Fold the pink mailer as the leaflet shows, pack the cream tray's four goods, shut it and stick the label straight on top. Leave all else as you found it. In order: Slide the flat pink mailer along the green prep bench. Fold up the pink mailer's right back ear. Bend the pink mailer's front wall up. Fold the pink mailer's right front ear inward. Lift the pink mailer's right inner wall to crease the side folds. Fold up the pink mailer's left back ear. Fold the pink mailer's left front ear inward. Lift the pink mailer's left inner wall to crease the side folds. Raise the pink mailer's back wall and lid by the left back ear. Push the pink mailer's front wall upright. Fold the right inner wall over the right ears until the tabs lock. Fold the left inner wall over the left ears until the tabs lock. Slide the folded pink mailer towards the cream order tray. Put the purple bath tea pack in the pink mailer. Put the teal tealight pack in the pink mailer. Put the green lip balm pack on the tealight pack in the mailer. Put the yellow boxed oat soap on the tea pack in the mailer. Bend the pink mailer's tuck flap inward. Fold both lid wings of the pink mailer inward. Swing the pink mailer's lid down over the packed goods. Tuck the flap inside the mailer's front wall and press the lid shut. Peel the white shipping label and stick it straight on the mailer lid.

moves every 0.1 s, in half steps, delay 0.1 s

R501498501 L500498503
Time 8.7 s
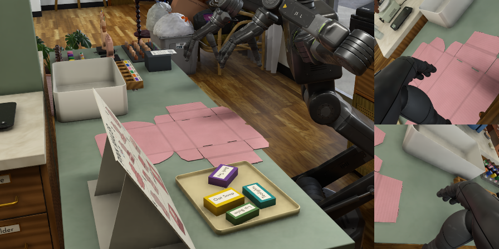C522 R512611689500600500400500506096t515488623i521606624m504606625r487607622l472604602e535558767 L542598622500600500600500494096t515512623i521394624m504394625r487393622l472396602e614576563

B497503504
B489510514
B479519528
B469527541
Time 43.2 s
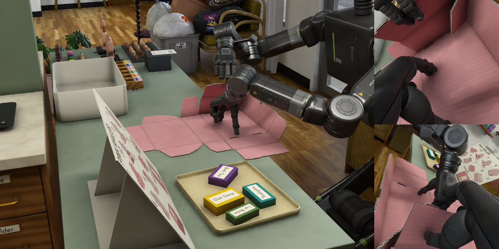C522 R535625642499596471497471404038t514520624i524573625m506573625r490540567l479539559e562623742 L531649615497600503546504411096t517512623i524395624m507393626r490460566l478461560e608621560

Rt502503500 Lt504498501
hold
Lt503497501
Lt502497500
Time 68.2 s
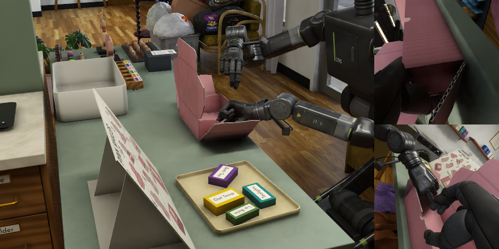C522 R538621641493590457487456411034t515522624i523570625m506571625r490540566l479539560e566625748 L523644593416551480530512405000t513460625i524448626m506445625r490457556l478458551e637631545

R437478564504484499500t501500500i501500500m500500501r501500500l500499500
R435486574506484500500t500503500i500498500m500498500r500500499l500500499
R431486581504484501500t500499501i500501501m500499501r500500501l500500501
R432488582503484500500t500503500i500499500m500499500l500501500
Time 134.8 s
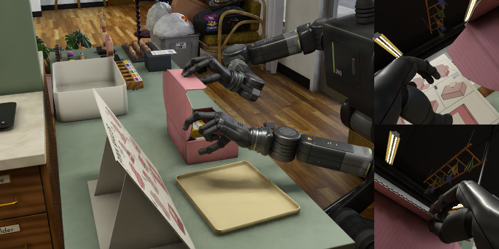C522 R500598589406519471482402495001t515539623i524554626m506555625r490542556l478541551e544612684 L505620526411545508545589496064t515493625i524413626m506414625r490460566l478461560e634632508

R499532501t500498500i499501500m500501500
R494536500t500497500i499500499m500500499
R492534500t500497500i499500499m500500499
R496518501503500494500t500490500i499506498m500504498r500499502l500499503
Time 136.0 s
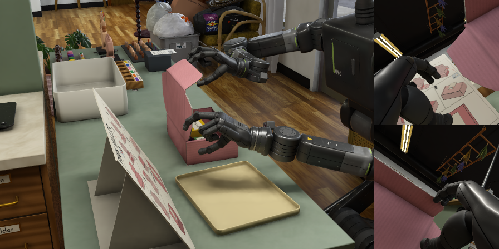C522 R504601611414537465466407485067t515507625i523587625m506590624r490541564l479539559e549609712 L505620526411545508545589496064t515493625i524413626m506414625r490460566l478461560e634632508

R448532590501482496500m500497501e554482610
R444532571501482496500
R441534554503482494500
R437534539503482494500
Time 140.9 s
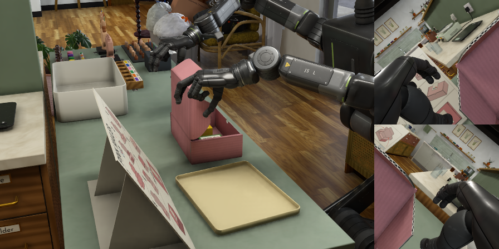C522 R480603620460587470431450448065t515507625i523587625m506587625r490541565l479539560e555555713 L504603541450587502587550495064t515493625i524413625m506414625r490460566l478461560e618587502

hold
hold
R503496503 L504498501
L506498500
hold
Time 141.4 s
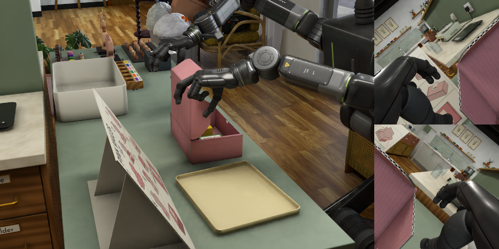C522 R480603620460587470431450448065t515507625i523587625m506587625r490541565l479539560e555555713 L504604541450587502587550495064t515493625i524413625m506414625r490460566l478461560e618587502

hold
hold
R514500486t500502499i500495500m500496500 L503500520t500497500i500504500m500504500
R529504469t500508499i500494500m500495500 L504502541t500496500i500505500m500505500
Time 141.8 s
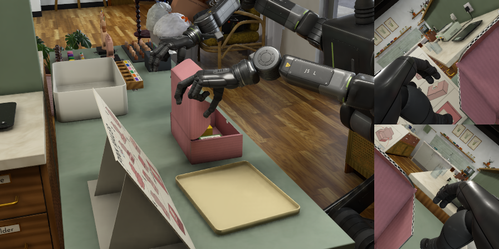C522 R481603619460587470431450448063t515508625i523586625m506586625r490541565l479539560e555556713 L504604542450587502587550495063t515492625i524414625m506414625r490460566l478461560e618587502

R536504460t500504500i500494500m500495500 L503502552t500496500i500505500m500505500
R535502458500502500500t500505500i500495500m500495500 L505502554t500496500i500505500m500505500
R536498457t500501500i500499500m501500500 L506500555t500496500i500504500m500504500
R535500458t501506500i500498500m500498500r500500499l500500499e491494467 L508498554t501496500
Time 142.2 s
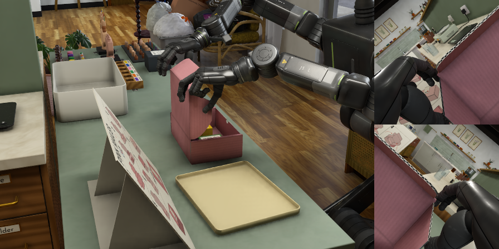C522 R487604611460587470430450448052t514513624i523579625m506580625r490541565l479539560e553557710 L505605552450587502587550495053t514488624i524420625m506420625r490460566l478461560e615588504

R534502472t501510499i500496500m500496499r500500497l500500497 L512502541t501500500
R533506491t502512499i500494500m500494499l501500497 L521508527t502495500i500503500m500503500r500500499l501500499
R542522503503500497500t502512499i500494500m500495499r500500497 L538522522500502494500t502490499i500505499m500505499r500500497l501500497e513502493
R552536511506500492500t503508500m500496500r500500497l501501497 L549536519500502489500t503488499i500506500m500506499e514500492
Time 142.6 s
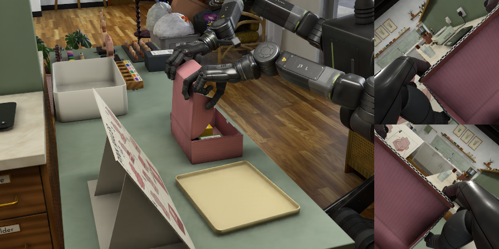C522 R494606607460587470430450448042t513519624i523576625m506576624r491540563l479539557e552556707 L508606559450587502587550495047t513485624i523423625m506423625r490460565l479461559e612589505

R554548512509500489500t502505500i500496500 L549548519500500486500t503493499r500500497l501500497
R545558512510500487500t502501500r499500497l500500498 L544556516500500486500t502496500i500505500m500503500r500500497l501499497
R535558510r499501498l500501499 L535556510499500490500m500502500
R528558512t502498500r499501500e491524508 L528556506t502501500r500499498l500499498
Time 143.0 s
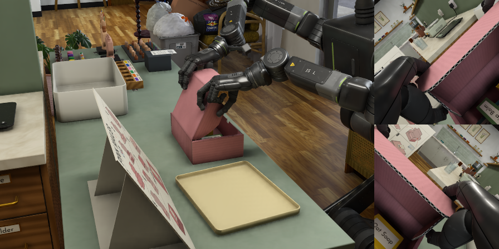C522 R504616610465590475428457446040t513523623i524580626m506575625r490541559l479540554e552559710 L518616562457590502590543494039t513478624i524422626m506427625r490460561l479460555e616591503

R511546517503500494500m500498500r500501502l500500501e497516511 L520546492500500494500t502501500i500507499m500502500
R498522521i500493499r500500503 L512524478t502501500r500499501l500500501
R495504518l500499502 L507504479r500500502
Rt501500501i500498500r500499502l500500502 Lt501501500r500500503l500501502
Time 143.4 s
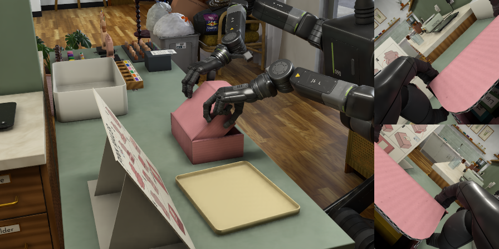C522 R505622613467591475427459446038t514521624i524575625m506573625r490541561l479540555e552562712 L521622559459591503591541495038t514480624i524426625m506429625r490459560l479460555e619594501

R503498506t500494501i500503501m500504501r500498503l500499504 Lt501504500i499496500m500494500r500501505l500501504
Ri500504500r500499503l501499503 Ll500501504
Ri499504500l500500502 Li500495500r500500502
Rr500501502l500500501 Li500498500r500500501
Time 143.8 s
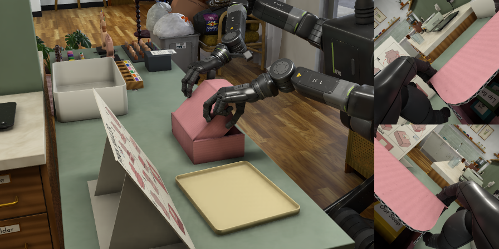C522 R505622614467591476427459446047t515516625i524579625m506577626r490540565l479539559e552562713 L521622559459591502591541495046t515483624i523422625m506423625r490460565l478461559e620593501

Li501500500
L500498500i500501500
Ri500499500
Ri501498500 Li500501500
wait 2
Ri500497500 L519480488500500497500
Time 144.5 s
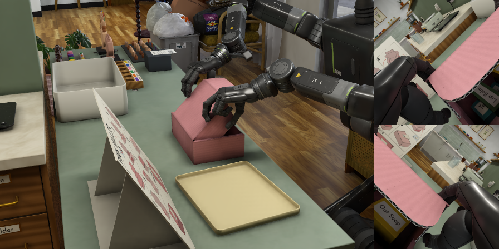C522 R505622614467591476427459446048t515516625i524580626m506577626r490540566l478539560e552561713 L521622559459591502591541495047t515484624i524422625m506423625r490460566l478461559e620593501

Ri500497499 L534462475i500501500
Ri500496499 L539446477499500496500
L530440491499502496500
L522422512500502494500e497458503
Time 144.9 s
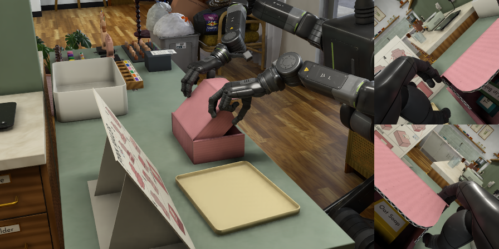C522 R505622614467591476427459446047t515516625i524578625m506577626r490540566l478539560e552561713 L527614555462592502592538494046t515484624i524422625m506423625r490460566l478461559e626588498

L515410530500500494500e480448511
L513410551499500496500e464444521
R501500501 L509424567499502496500
L500460581500502494500
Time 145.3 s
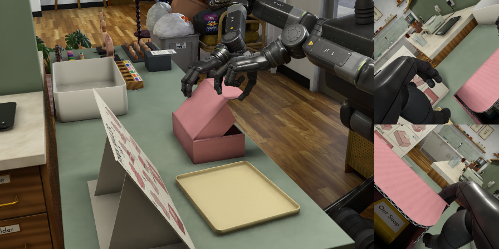C522 R505622614467591476427459446047t515516625i524577625m506577626r490540566l478539560e552561713 L530599560464593502593536494046t515484624i524422625m506423625r490460566l478461559e622580500

R501500501499498501500i499498501 L489490592500500494500
R497502500493494510500 L482510590499500496500
R496502499487490518500 L478518580499500496500
R494504497483488522500 L481532558e453500538
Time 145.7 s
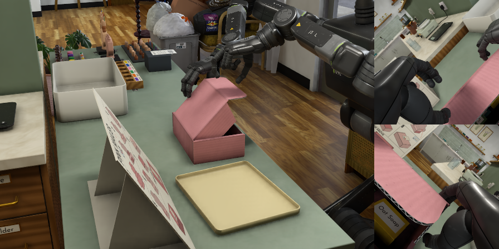C522 R505622614465590473429456445047t515516625i523577626m506577626r490540566l478539560e552564714 L528595578468595502594532493046t515484624i524422625m506423625r490460566l478461559e608575509

R493508493481488521500 L488546534501500501500
R495522489488494514500 L496560510501500510500
R496532487 L500570500503500517500
R499530490e490522487 L497562494502500525500t500500501
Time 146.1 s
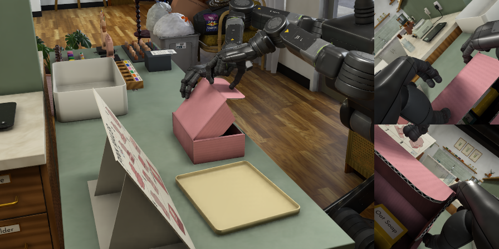C522 R502624612456581462439442446047t515516625i523577626m506577626r490540566l478539560e551576718 L525604587467594502594533493046t515484624i524422625m506423625r490460566l478461559e602578514

R500522497i501498499e496510496 L492544491504500530500
R500516500t501499500 L487536493501502521500t499499501
R499514499t501497500 L483540491
Rt501495501 L486542494500500500500
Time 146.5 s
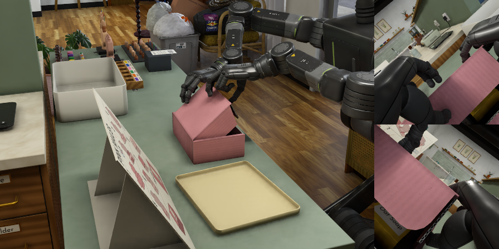C522 R502628611455581461440441446042t514520624i524577625m506577626r490540566l478539560e550578717 L523614586451587504587549493048t515485625i524422625m506423625r490460566l478461559e604589511

Rt501493501 L493542496t499498500
Rt501491501i500499500 L503542500500500503500e503524497
Rt501488501i500501500 L513540502500500508500t500496499
Rt501487501 L514532503500500503500
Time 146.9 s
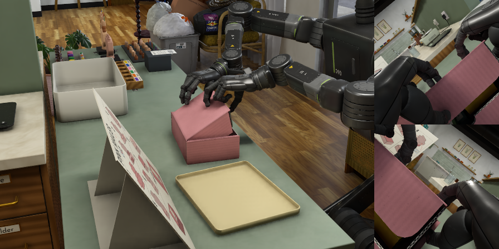C522 R502628611456581461440441446039t515523623i524576625m506577626r490540566l478539560e549579717 L522623585450586504586550493050t514487625i524421625m506423625r490460565l478461559e605596511

Rt501485501 L511522503500500494500t501494499
Rt501484501 L507514504499500487500
Rt502483501 L506512503499500487500t501494500i500503500
Rt502483501 L503506503499500490500
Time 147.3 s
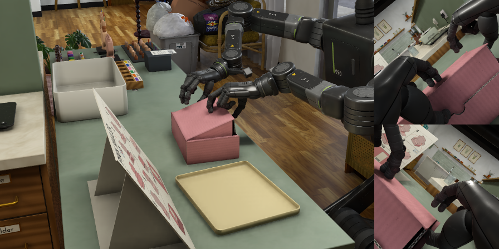C522 R502628611455581461440441446041t515521623i524577625m506577626r490540566l478539560e549579717 L525627586453588504588547493048t515484624i524421625m506421625r490460566l478461560e604596511

Rt502482501
Rt502481501 Lt500498500i499503500m501502500
Rt502480501 Lm501502501
Rt502479501
R504494507500504497500 L503502500499504493500t500505500i500497501m501496501
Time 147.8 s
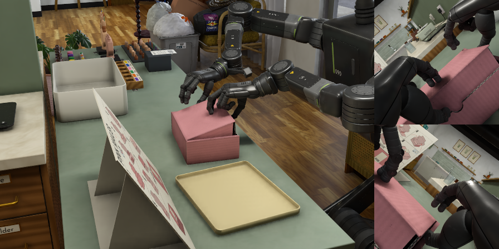C522 R502628611455581461440441446042t515520624i524577625m506577626r490540566l478539560e549579717 L525628586455589503589545493046t515483624i523422625m506421625r490460566l478461560e604596511

R505464520500512497500t502478500 L503500497497508483500t500513500i500489500m501489500
R507450533499518501500e515466519 L506496494497510477500t500515500i501486500m501485499
R509454538496518507500t499495499 L509494497498510475500t500510500i501488499m500490499
R515470541496514507500t498511500 L513498499496508473500i500495500m499497500
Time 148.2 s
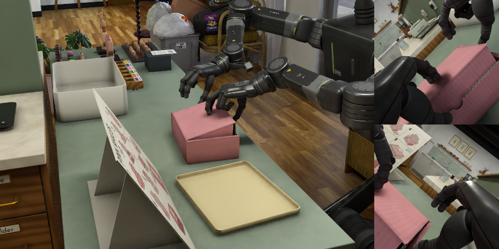C522 R502621615452580465435440452063t517500624i524577625m506577626r490540566l478539560e552574720 L526628585466594504593534488071t515495625i524410626m507409625r490460566l478461560e604591511

R521482544496512507500t498515500 L513506502495504469500i500501500m499501500
R526486547494512508500t499512500 L513512502495502469500m499503500
R532492550494514508500 L513516502496500470500i500505500e484478513
R528494540496510507500t500503500 L511516500497500477500m500505500
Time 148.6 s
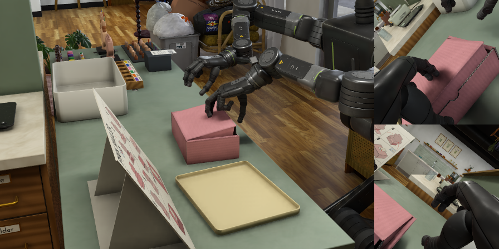C522 R506618624445577466435436460049t515513624i524577625m506577626r490540566l478539560e555576727 L528629586484599502597516485076t515497625i524407625m506406625r490460566l478461560e602587513

R515496521 L510516499499500487500m500505500
L507514499i500499500m500505500
Li500499500m500505500
L504504499
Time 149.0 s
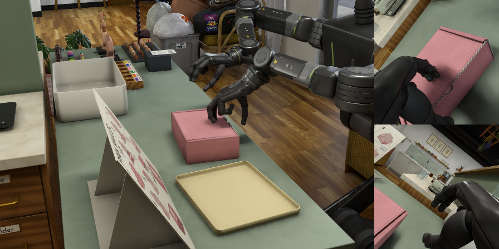C522 R509617629442574467435433464047t515516624i524577625m506577626r490540566l478539560e558578731 L530632586494600501599506484073t515497625i524410625m506408625r490460566l478461560e600585514

L504502499499500499500m500504501
hold
Lm500505501
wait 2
R503498497 L503504500
hold
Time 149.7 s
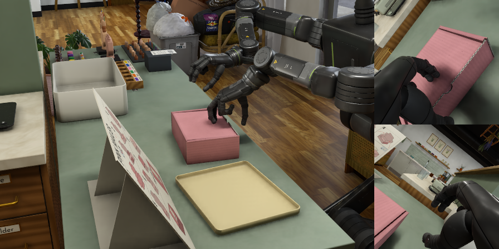C522 R509617629442574467435433464047t515516624i524577625m506577626r490540566l478539560e558578731 L530632586494600500599506484073t515497625i524409625m506409625r490460566l478461560e600585514

hold
hold
R490484493498506507500e490490487 L501486499m500505500
R479470490496512513500 L501464499501502499500
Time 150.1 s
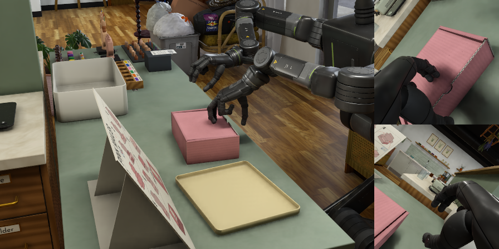C522 R508616629440573468436432465047t515516624i524577625m506577626r490540566l478539560e557578730 L530632586495600500599505484072t515497625i524409625m506411626r490460566l478461560e600585514

R473462487494516514500 L506436492501512499500m500501500
R473462487494516514500 L516420482500522497500m500497500
R475464488494514514500 L523412469499526496500m500496500
R475464488493514515500 L523412458499528496500
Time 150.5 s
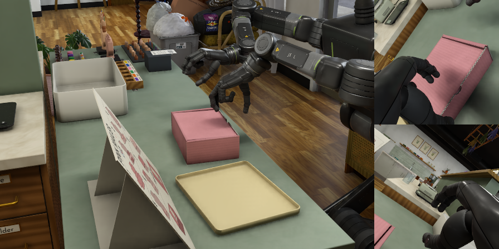C522 R502608626430565472440424475047t515516624i524577625m506577626r490540566l478539560e553577724 L533617582497600501596503472072t515497625i524409625m506411626r490460566l478461560e605579511

R473466490493514515500e482494464 L516424439499530499500
R475466488494514514500 L510438421499530499500
R483476491497510508500 L503454402499530496500e541500474
L500464400499528496500e537502478
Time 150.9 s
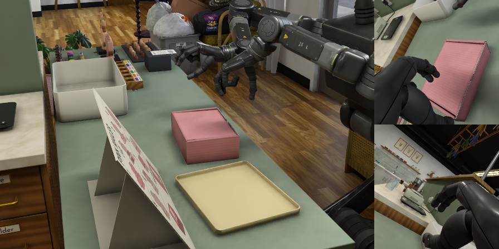C522 R496602624422558476445418483047t515516624i524577625m506577626r490540566l478539560e550575717 L535604567499600500588501452073t515497625i524409625m506410625r490460566l478461560e614577505

L500478434499518499500
L502492476
hold
hold
